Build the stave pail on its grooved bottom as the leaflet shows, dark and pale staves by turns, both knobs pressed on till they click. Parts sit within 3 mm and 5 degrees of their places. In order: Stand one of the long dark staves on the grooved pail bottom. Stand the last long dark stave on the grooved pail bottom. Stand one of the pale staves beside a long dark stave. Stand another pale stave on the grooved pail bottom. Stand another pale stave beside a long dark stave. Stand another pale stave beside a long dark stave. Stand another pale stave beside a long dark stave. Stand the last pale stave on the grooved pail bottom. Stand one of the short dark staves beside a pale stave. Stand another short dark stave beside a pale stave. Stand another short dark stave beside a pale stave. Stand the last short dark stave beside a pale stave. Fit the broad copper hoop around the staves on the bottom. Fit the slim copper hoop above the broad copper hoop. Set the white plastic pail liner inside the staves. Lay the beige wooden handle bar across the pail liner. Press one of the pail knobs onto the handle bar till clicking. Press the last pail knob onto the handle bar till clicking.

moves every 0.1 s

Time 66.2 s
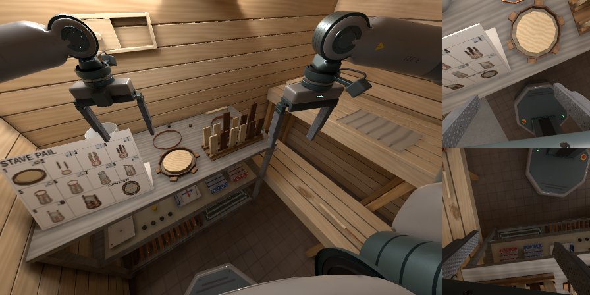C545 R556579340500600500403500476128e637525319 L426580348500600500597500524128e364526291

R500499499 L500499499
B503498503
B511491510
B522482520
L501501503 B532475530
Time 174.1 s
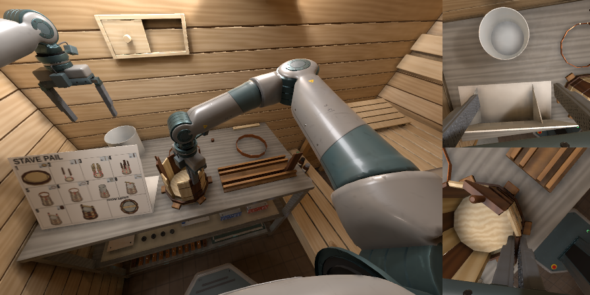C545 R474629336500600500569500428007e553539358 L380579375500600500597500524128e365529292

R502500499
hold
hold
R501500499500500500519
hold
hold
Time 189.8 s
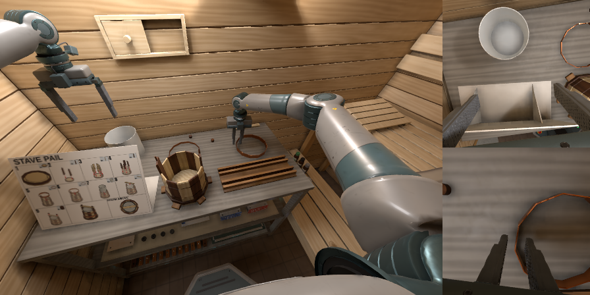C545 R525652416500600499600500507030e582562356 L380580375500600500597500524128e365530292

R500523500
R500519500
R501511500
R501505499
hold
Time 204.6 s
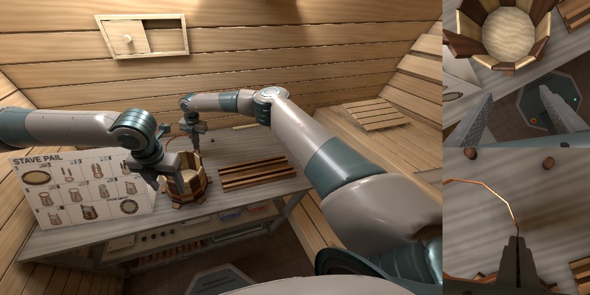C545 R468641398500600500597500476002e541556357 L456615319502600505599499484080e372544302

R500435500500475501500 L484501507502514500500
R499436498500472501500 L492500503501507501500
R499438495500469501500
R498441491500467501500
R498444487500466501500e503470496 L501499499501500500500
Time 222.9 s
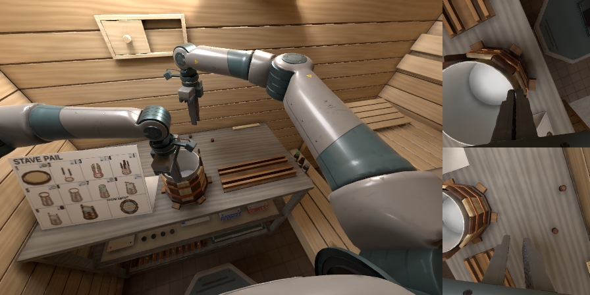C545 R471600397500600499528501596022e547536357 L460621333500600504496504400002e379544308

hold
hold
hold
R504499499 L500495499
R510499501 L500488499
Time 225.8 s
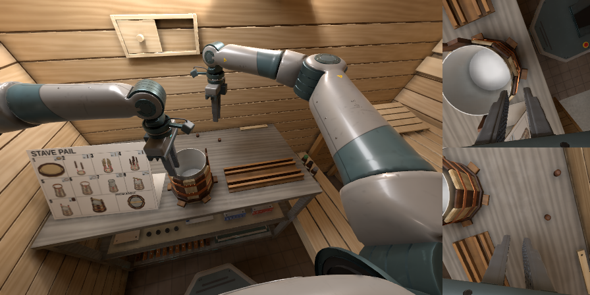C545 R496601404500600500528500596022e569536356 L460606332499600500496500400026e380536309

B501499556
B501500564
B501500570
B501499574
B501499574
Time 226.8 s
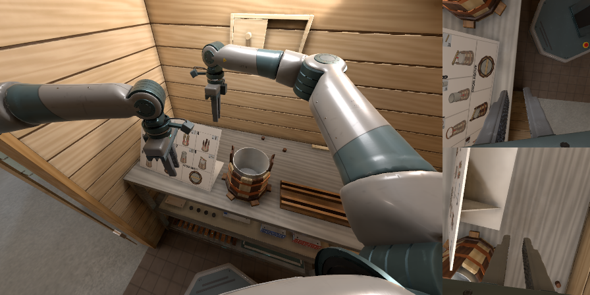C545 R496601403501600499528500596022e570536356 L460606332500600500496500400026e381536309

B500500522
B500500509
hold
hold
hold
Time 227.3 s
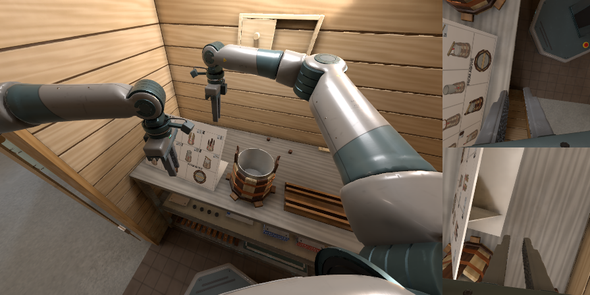C545 R496600404501600500528500596022e567536357 L460606332500600500496500400026e379536307

hold
R501499498500500500540 L500498499
R507501498500500500540 L500492499
R517504498500500500540 L500485499
R534509497500500500540 L501479499
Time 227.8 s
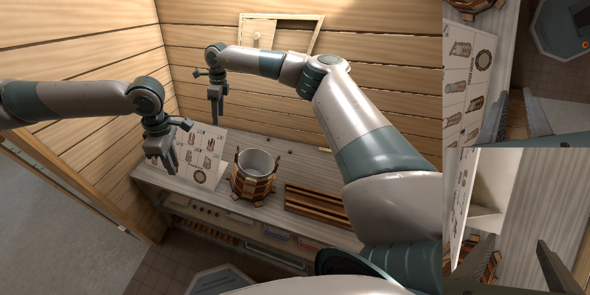C545 R499601403501600500528500596085e569536357 L460604332500600501496500400026e380534307

R551514495500500500532 L501478498
R565518494 L501484498
R573520494 L501491498
R576521494500501500500 L500496499499500500500
R576521494
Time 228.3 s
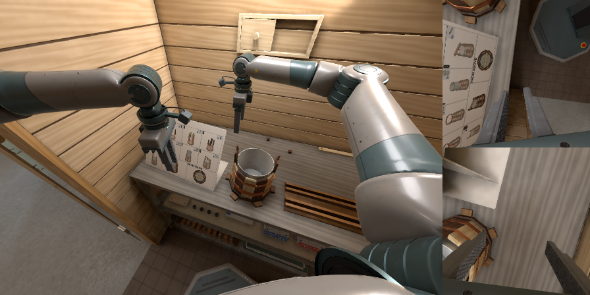C545 R526609402500600500528500596103e592541353 L460599332500600500496500400026e379531306

R576522493501501500500
R577522493e555511475
R577521493 L500500498
R577520493501501499500
R576521493
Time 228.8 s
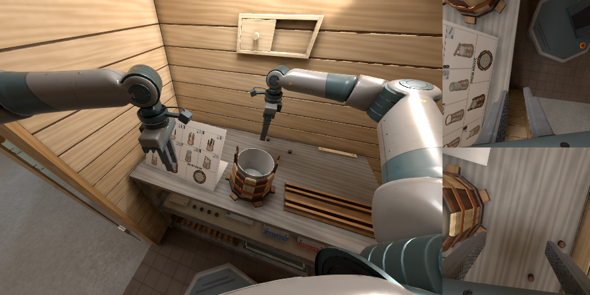C545 R558619400500600502529498596103e617546341 L460599332500600500496500400026e379532306

R576521494
R576521493 L499499499
R576521494501501500500
R577521494
R577521494501501499500e531507469
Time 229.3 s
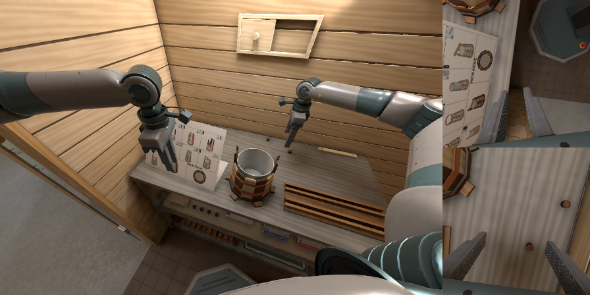C545 R590628398500600502530498595103e635551327 L460599332500600500496500400026e379532307

R577520494501501499500e527505470
R576520493
R576520494502501499500
R577520493
R577520494
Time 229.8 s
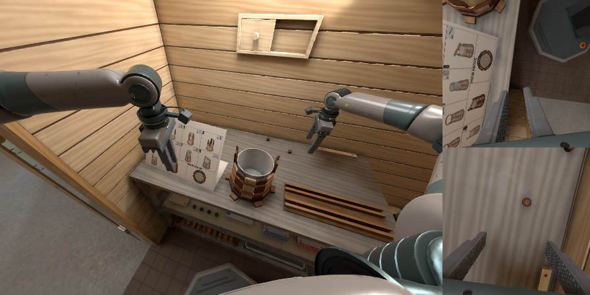C545 R622637396501600504531496595103e646554314 L460599332500600500496500400026e379532307

R577520493
R577521494501501499500
R576520494
R573519494
R566517494
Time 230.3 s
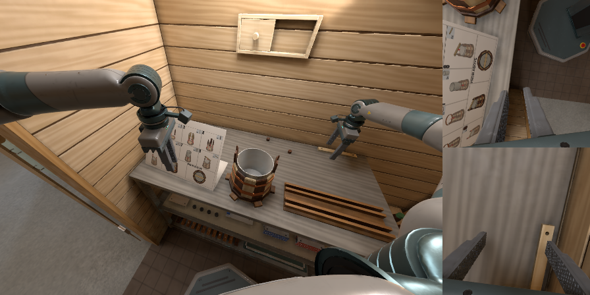C545 R653646394501600504532496595103e649557309 L460599332500600500496500400026e378532307

R552513495
R537509496
R520504497
hold
hold
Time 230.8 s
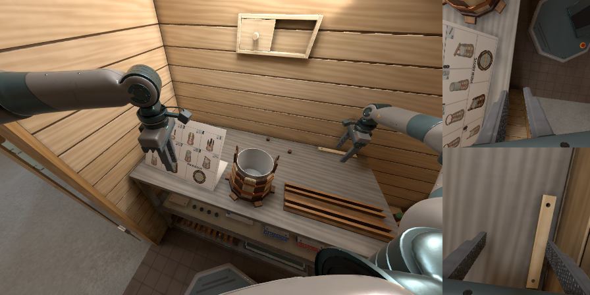C545 R666650393502600504532495595103e648559309 L460599332500600500496500400026e378532306

hold
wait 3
R497498499e497496505
Re497497505 L498499498
hold
R498498499
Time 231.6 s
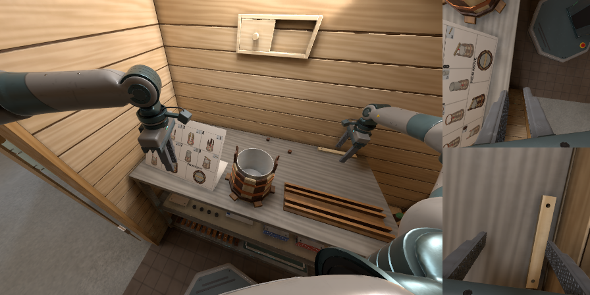C545 R665650393502600505532495595103e648558309 L459599332500600500496500400026e378532306

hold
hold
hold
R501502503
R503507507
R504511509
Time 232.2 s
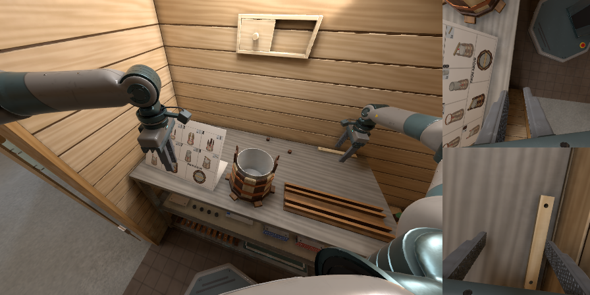C545 R666651395502600505532495595103e647559311 L459599332500600500496500400026e378532306

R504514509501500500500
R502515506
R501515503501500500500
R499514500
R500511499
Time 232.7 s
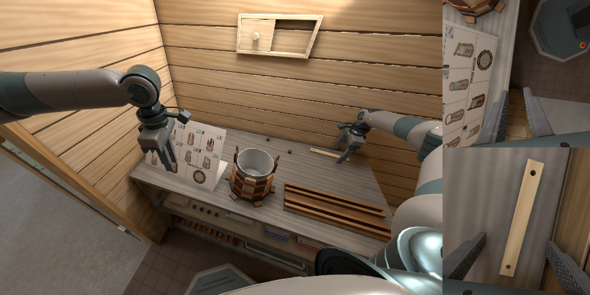C545 R667658397501600505532495595103e644563316 L459599332500600500496500400026e378532306

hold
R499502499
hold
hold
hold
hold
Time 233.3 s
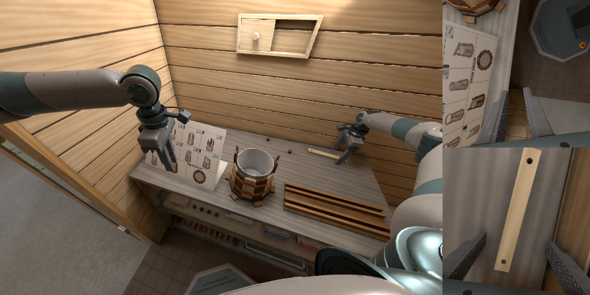C545 R667660398501600505532495595103e643564316 L459599332500600500496500400026e378532306

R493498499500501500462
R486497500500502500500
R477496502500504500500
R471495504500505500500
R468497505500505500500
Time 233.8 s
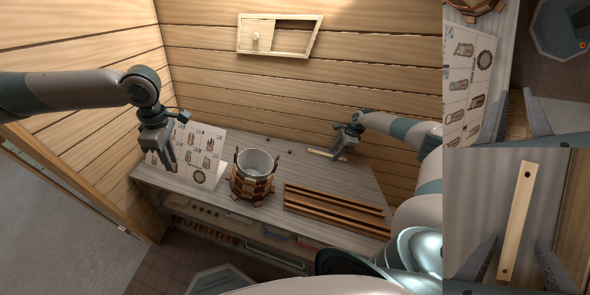C545 R661659399502600505535495593065e644563316 L459599332500600500496500400026e378532306

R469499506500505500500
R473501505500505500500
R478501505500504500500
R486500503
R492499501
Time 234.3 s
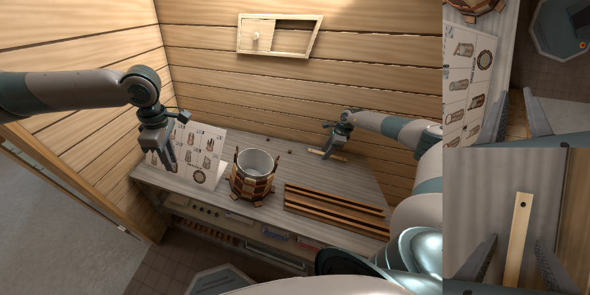C545 R651660401502600505541495591065e642563317 L459599332500600500496500400026e378532306

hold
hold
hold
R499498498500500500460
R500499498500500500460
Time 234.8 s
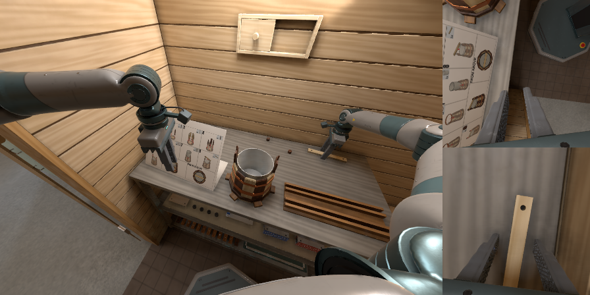C545 R650660401502600505541495591044e642563318 L459599332500600500496500400026e378532306

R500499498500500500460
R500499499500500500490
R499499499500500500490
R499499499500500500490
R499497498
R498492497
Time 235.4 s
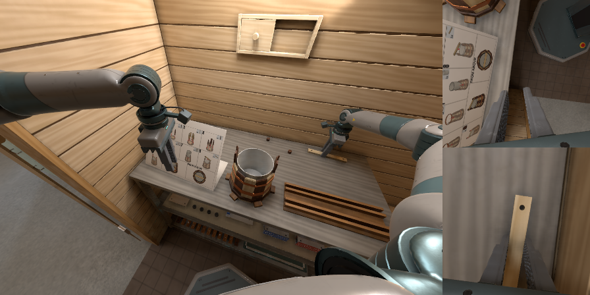C545 R650660401502600505541495591025e642563318 L459599332500600500496500400026e378532306

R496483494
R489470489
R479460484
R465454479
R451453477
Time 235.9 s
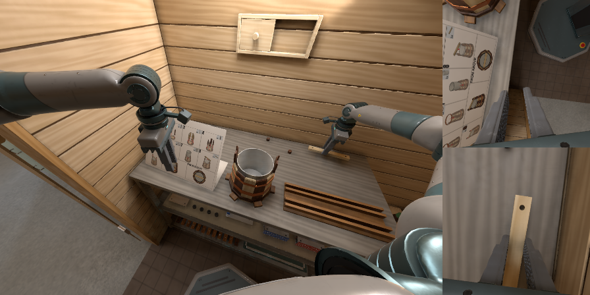C545 R645649397502600505541494591025e647558311 L459599332500600500496500400026e378532306

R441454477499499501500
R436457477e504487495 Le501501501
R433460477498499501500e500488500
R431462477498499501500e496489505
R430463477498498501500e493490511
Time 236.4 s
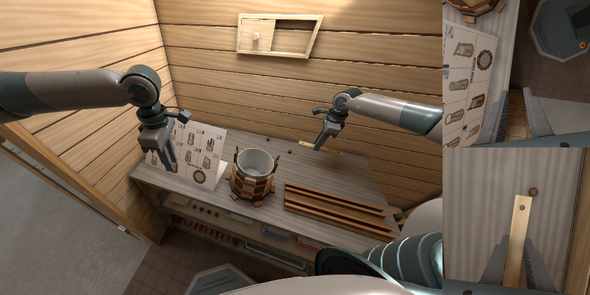C545 R619631388502600505540495591025e650552307 L459599332500600500496500400026e378532306

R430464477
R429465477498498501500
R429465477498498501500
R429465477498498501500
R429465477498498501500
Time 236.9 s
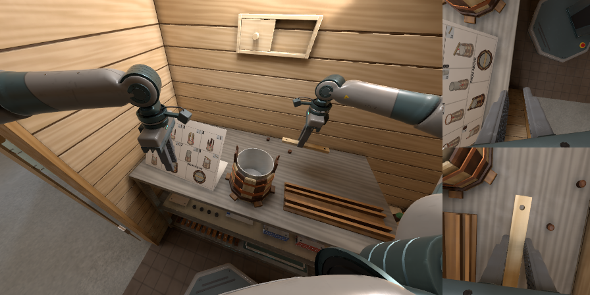C545 R591617379501600503538497592025e646548313 L459599332500600500496500400026e378532306

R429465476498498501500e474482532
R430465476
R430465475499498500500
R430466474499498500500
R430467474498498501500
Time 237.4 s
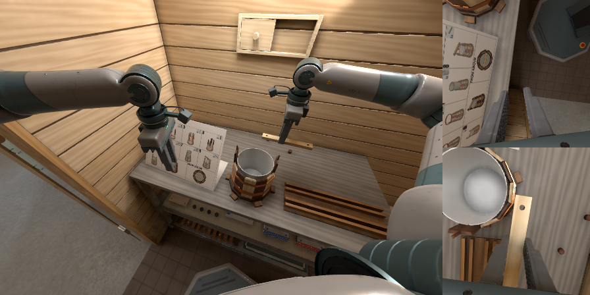C545 R562603370501600502536498593025e635541326 L460599332500600500496500400026e379531306

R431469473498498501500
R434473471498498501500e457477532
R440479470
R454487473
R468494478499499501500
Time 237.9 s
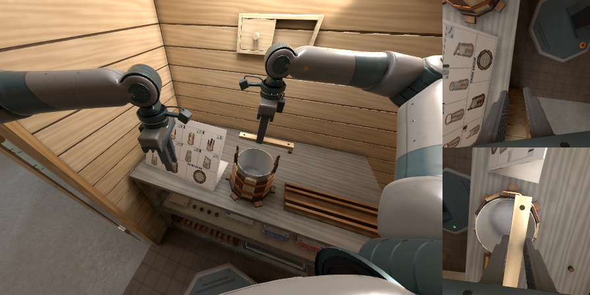C545 R537593359500600500533500594025e619532338 L460599332500600500496500400026e379531306

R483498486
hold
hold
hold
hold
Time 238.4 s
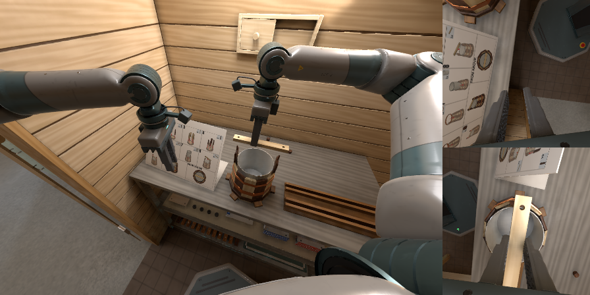C545 R532593356499600499533501594025e616532340 L460599332500600500496500400026e379531306

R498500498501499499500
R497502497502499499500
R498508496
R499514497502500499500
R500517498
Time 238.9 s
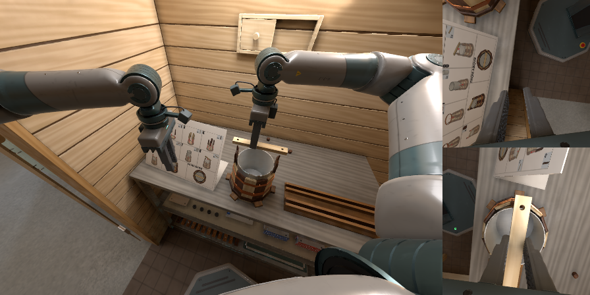C545 R532596355501600501532499595025e615533341 L460599332500600500496500400026e379531306

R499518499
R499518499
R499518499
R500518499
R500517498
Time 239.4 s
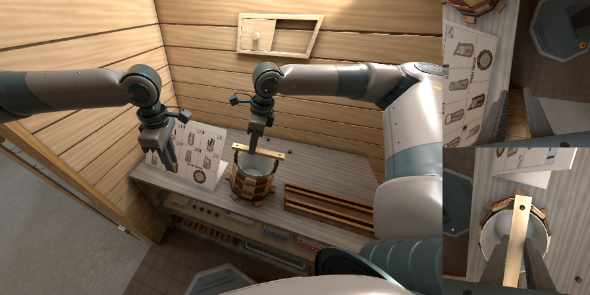C545 R532604355501600501532498595025e615537342 L460599332500600500496500400026e379531306

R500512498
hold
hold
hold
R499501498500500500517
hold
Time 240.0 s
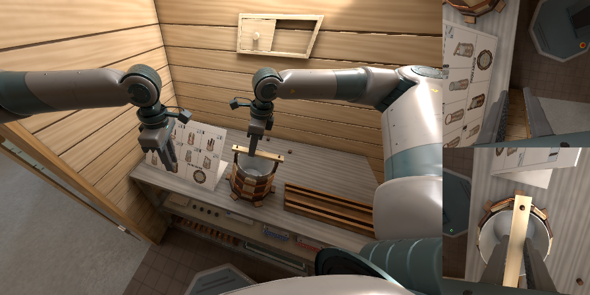C545 R532606355501600502532498595037e615539342 L460599332500600500496500400026e379531307

hold
hold
R500497499
R500491499
R500483499
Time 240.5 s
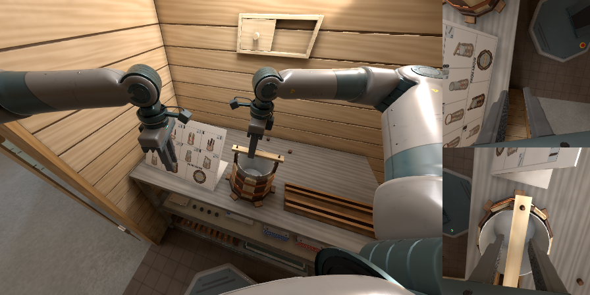C545 R532606355500600502532498595042e615538342 L460599332500600500496500400026e379531306

R500477500e498487499
R502476503500498500500
R508484514499493499500
R516495527499488497500
R525509542499482496500
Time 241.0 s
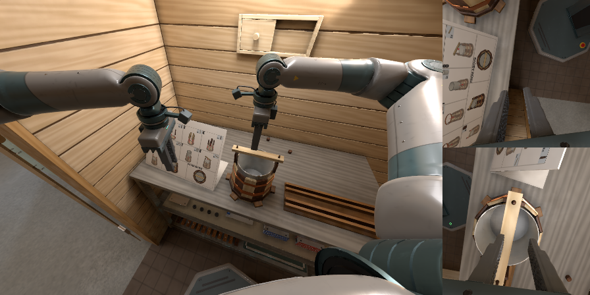C545 R535600361502600501524499597042e616535341 L460599332500600500496500400026e379531307

R532520552499478495500
R536530557499476494500
R538535559500475493500e499517503
R538539560501474493500e497517504
R537540560501474494500e495517505
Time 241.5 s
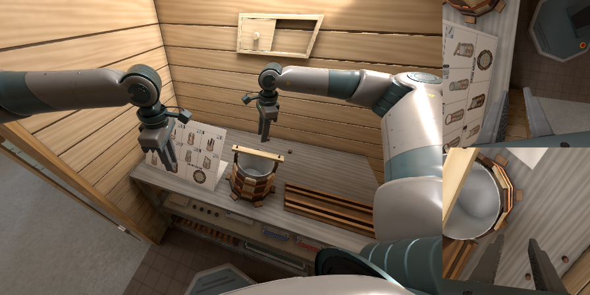C545 R550613385509600501489500599042e617542341 L460599332500600500496500400026e379531306

R537541560502475494500
R536542560502475494500
R536542560503475494500
R535542560504475494500
R535541561504475494500
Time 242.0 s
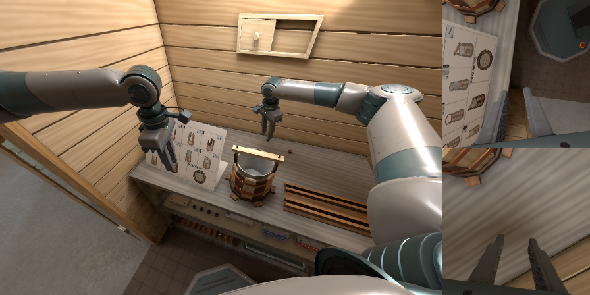C545 R565631410515599507455501589042e613550344 L460599332500600500496500400026e379531306

R534541560504476495500
R532540557504478495500
R530537552504482496500
R523529541504487497500
R517521529
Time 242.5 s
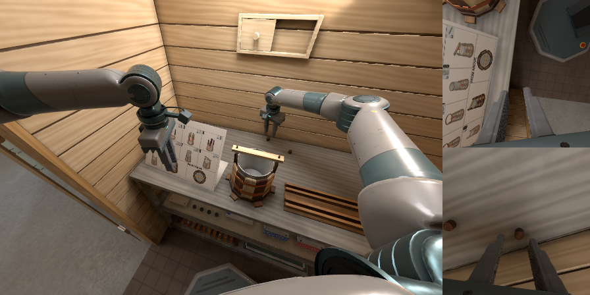C545 R577646432518597514433501574042e605559348 L460599332500600500496500400026e379531306

R509511516
hold
hold
hold
hold
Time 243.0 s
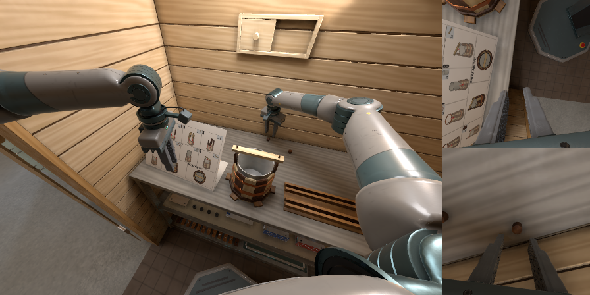C545 R579648435518597516432500573042e603561349 L460599332500600500496500400026e379531306

R500505499
R500511498
R500519498
R499523499
R499523499
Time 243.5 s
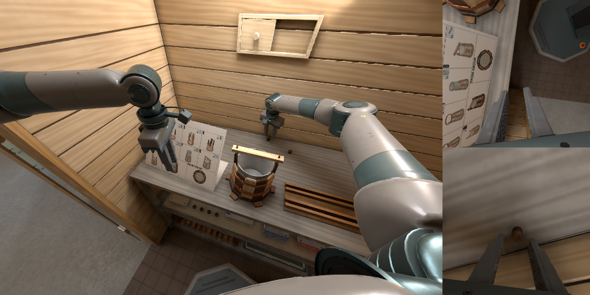C545 R579655435518597516432500573042e602564349 L460599332500600500496500400026e379531306

R499520498
R499513498
hold
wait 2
R500498499
hold
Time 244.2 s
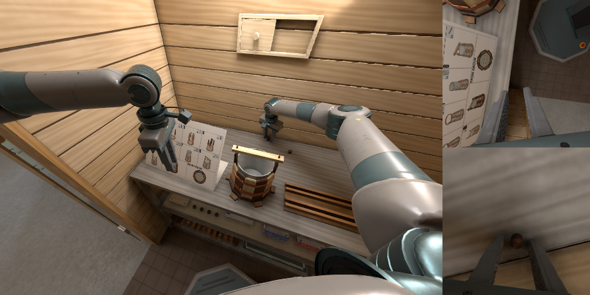C545 R579660435518597516432500573042e600567349 L460599332500600500496500400026e379531306

R500498499501500500460
R499498499501500500460
R499498498500500500473
hold
R499495498
